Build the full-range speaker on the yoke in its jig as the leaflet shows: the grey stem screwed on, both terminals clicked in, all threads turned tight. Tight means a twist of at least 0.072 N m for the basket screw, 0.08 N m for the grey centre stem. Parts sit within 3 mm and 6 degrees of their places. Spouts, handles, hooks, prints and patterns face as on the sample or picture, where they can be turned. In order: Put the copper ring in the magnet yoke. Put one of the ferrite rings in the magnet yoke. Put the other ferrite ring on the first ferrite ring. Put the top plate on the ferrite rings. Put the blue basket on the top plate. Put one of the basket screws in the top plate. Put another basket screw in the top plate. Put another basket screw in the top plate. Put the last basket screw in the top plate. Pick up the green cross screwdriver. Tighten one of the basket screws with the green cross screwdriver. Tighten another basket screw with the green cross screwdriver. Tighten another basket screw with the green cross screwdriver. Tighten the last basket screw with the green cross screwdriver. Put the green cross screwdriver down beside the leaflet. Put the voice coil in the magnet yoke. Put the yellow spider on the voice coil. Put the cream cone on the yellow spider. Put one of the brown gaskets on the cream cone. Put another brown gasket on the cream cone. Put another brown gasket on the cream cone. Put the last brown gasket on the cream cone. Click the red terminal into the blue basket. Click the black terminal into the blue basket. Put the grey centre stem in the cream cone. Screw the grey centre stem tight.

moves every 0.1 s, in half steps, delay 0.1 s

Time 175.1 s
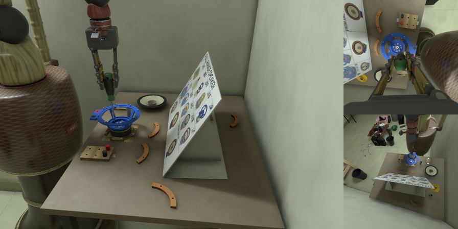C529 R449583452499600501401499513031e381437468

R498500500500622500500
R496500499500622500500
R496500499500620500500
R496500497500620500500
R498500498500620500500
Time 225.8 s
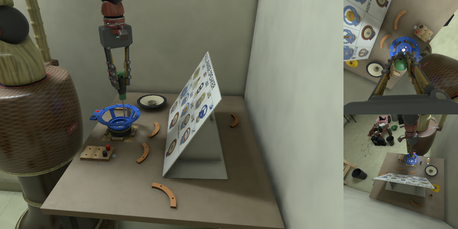C529 R460582451499600500427499432031e389438466

R498506500
hold
R496500499500500498500
hold
hold
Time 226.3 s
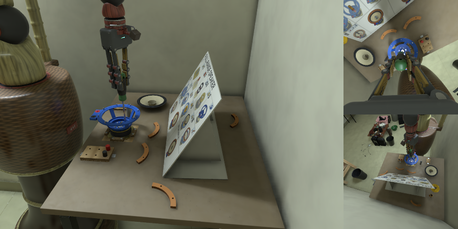C529 R460583451499600500446500416031e389438466

hold
R498502498500550500500
R496502497500600500500
R497500495500628500500
R494500497500630500500
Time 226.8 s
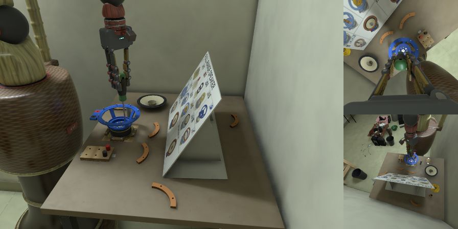C529 R460583451499600500416499446031e389438466

R494500497500630500500
R494500499500630500500
R496500499500630500500
R496500499500630500500
R496500499500630500500
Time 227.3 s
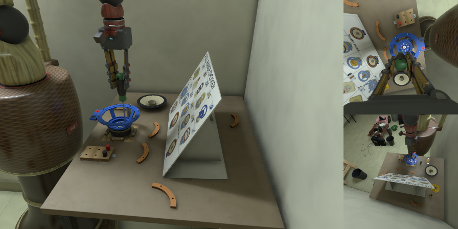C529 R459583451499600500415499553031e389438466

R496500499500630500500
R496500499500628500500
R496500501500628498500
R498500502498630498500
R498500502498630500500
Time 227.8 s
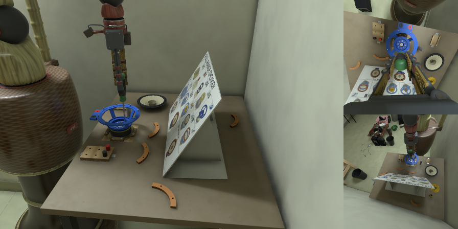C529 R459583451499600500511500599031e389438466

R500500500500630500500
R498500500500630500500
R498500500498630498500
R498500500498630498500
R498500500498630500500
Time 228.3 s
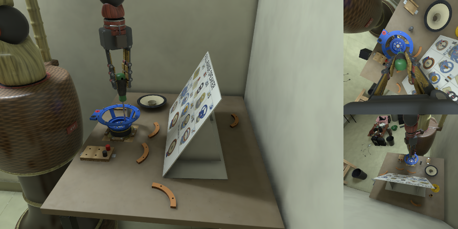C529 R459583451499600501594501533031e389438466

R500500500500628500500
R500500498500628500500
R500500498500622500500
R498492498498580500500
R498486500498526498500
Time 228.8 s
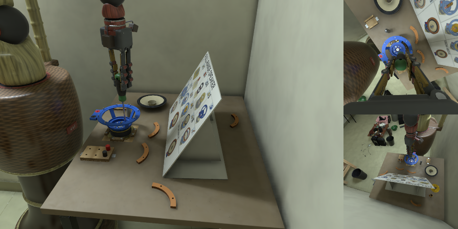C529 R460583451498600501574502432031e390438466

R496486499500456498500
R494490499500404500500
R494496499500378500500
R496496499500374500500
R494498499502372500500
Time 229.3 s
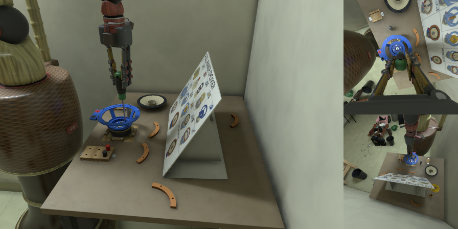C529 R459582452499600500599501486031e388438467

R494496497502372500500
R494498497500372500500
R497498495500372498500
R496498497500372498500
R496496497500372500500
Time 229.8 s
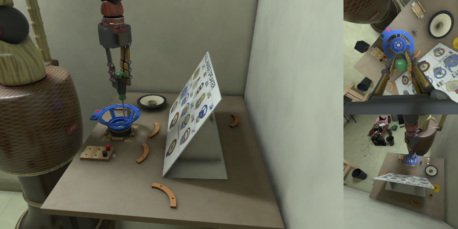C529 R459582451499600501556500583031e388438467

R499496496500372500500
R499496496500372500500
R499498496500372498500
R498498498500372498500
R498496498500372500500
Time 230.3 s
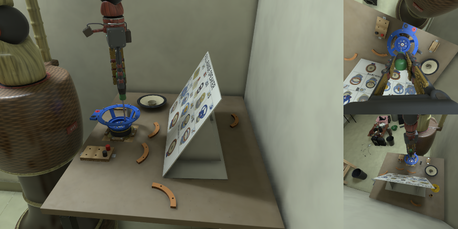C529 R459582451499600500450499586031e388438466

R500496498500372500500
R500496498500370500500
R500498500500370498500
R500498500500372498500
R498498500502372500500
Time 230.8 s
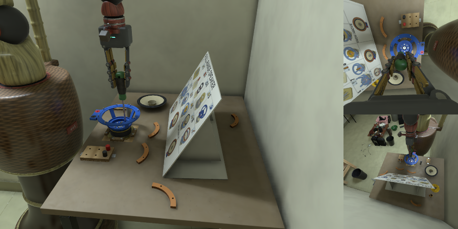C529 R460582451499600500400499491031e388438466

R500498500500372500500
R500500500500380498500
R498502500500422498500
R496504499502468500500
R498502500500494500500
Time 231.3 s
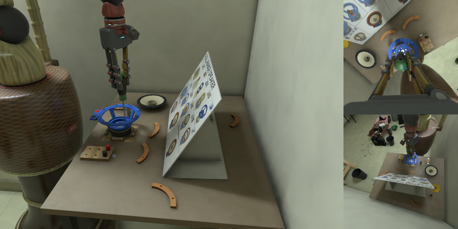C529 R460583451499600500445500417031e389438466

hold
hold
hold
R496500497500550498500e509498496
R496500497500600500500
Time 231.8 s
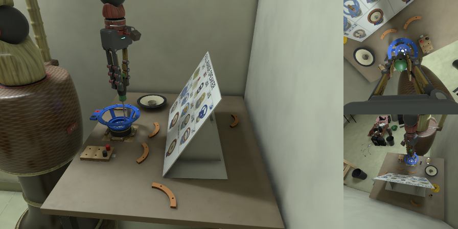C529 R460583451499600500444499417031e390438466

R496500497500626500500
R496502497500628500500
R494500497500630500500
R494500499500630500500
R494500499500628500500
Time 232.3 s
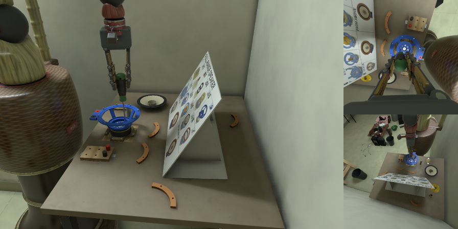C529 R459583450499600500401499512031e390438466

R496500499500628500500
R496500499500628500500
R496500499500630500500
R496500501500630500500
R496500501498628498500
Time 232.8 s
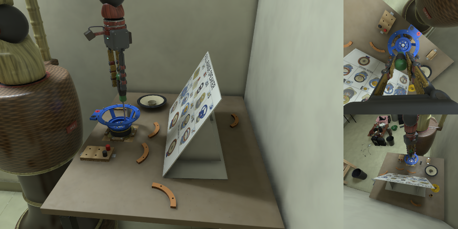C529 R459583451498600501467499595031e390438466

R496502501498628498500
R496502501500628498500
R498502500500630500500
R498500500500630500500
R498502502500628500500
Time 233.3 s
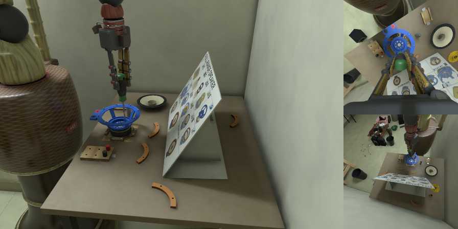C529 R459583451498600501571501570031e390438466

R498502502498628500500
R498502500498628500500
R498500500500630498500
R498500498500630498500
R498500498498620500500
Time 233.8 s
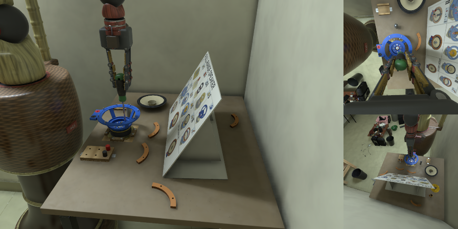C529 R459583451499600501594501466031e390438466

R498492500500578500500
R498486500498524500500
R496486499500456498500
R494492499500404500500
R494496499500378500500
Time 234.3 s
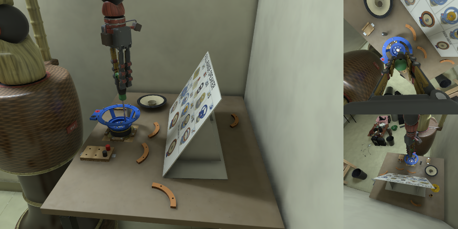C529 R460582452499600500584501445031e389437466

R496496499500374500500
R496498499502372500500
R494498497502372500500
R494498497502372498500
R496496497500372498500
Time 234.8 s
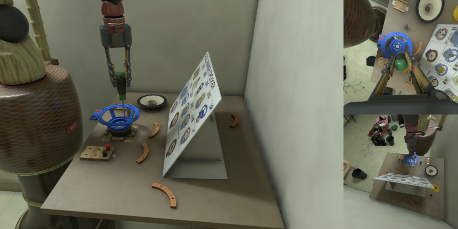C529 R459582451499600501586501551031e389437466

R496496497500372500500
R497496495500372500500
R499498496500372500500
R499498496500372498500
R498498498500372498500
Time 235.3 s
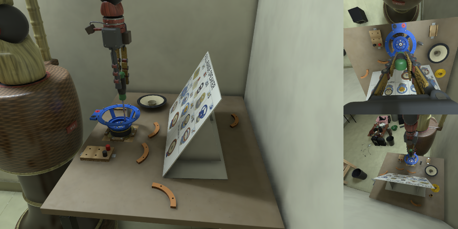C529 R459582451499600500492500600031e389437466

R498496498500372498500
R498496498500372500500
R498496498500372500500
R500498498500372500500
R500498498500372498500
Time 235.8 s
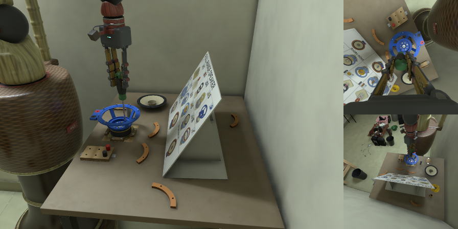C529 R459582451499600500407499536031e389437466

R500496500500370498500
R498496500502372498500
R498498500500372500500
R500500500500380500500
R500504500500420500500
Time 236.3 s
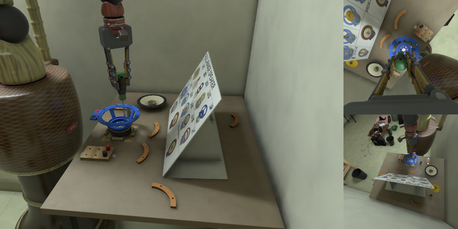C529 R460582451499600500427499432031e389438466

R498506500
hold
R496498499500500498500
hold
R498498500500500500500
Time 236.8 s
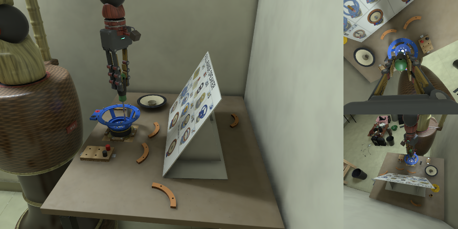C529 R460583451499600500445500416031e390438466

hold
hold
R496500497500546500500
R494500497500592500500
R494500497500618500500
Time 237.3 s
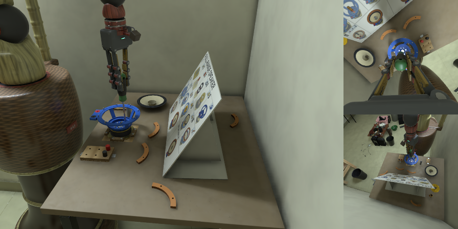C529 R460583451499600500430499428031e390438466

R496500497500620500500
R496500497500620500500
R496500497500620500500
R494500499500620500500
R496500499500622500500
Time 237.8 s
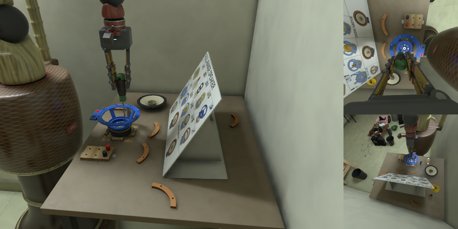C529 R459583450499600500403499523031e390438466

R496500499500622500500
R496500499500620500500
R496500499500620498500
R496500501500620498500
R496500501500620500500
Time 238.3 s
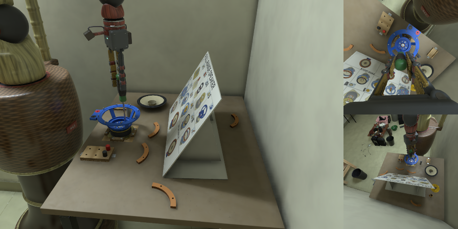C529 R459583451499600501471499596031e390438466

R498500502500620500500
R498500500500622500500
R498500500500622500500
R498500500498622500500
R498502502498614498500
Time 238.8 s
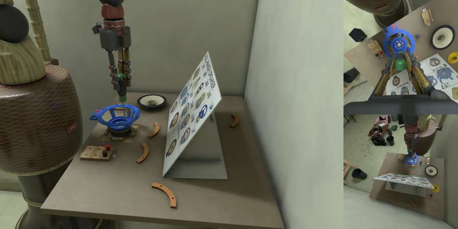C529 R459583451498600501568501574031e390438466

R498502500498576498500
R496500499500534498500
hold
hold
hold
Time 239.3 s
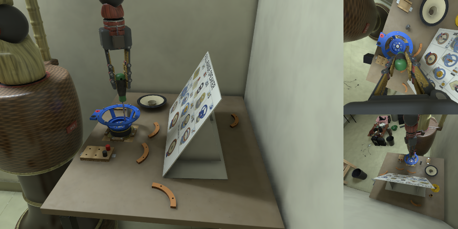C529 R459583451499600500592501539031e390438466

hold
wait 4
R498498498500492500500
R498494498500482500500
R498480498500480498500
R496466499500486498500
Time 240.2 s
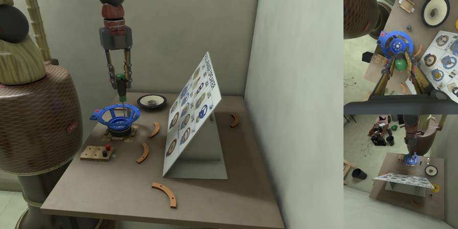C529 R459582451499600501588501547031e389437466

R496452499
R496442499
R503428496500498500500
R509418496
R526408491
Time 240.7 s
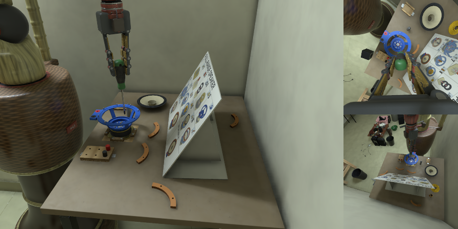C529 R460567451500600500586500550031e379434468

R545404486500502502500
R567408480504510501500
R580420477508518500500
R591434473510522500500
R595444471510522500500
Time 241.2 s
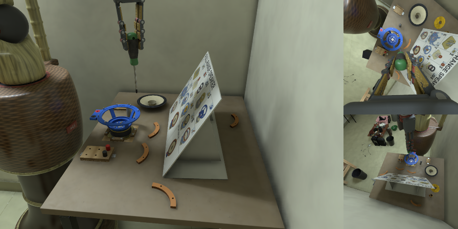C529 R477546447499600505591499541031e386433466

R599450472509520498500
R599450472509520498500
R597450472508518500500
R599452470508518500500
R599454470508518500500
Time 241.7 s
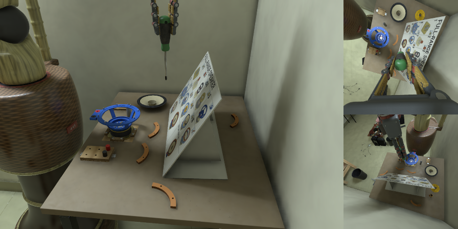C529 R503534440499599513597497525031e406438460

R599452470508518500500
R597450470506518499500
R599452472508518500500
R599452472508518500500
R597454472508518500500
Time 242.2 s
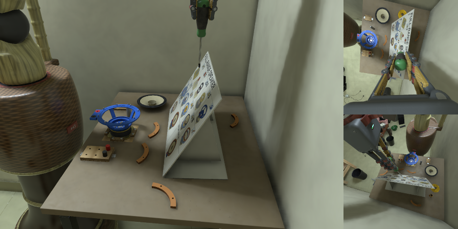C529 R529523433500598519600498509031e428450451

R588464474508518500500
R580476477508518502500
R567486480508516502500
R550502485506512501500
R532516490504508499500
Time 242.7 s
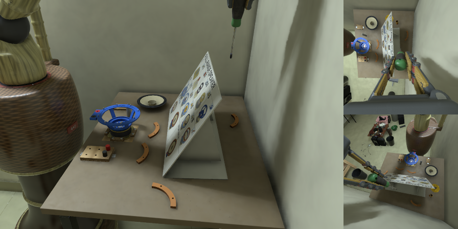C529 R550518427501597525600500495031e450471443

R524522492504506499500
R520520492e559606477
R520524492502504500500e572638473
R522548494502504500500e561626479
R522580494502504500500e539576489
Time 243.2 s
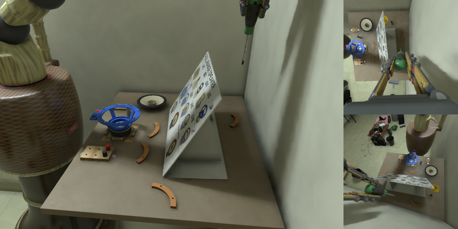C529 R558524425503596527600500491031e461493438

R515606497e509514498
R505610497e495482503
R496608499498500498508
R492612498
R494614499
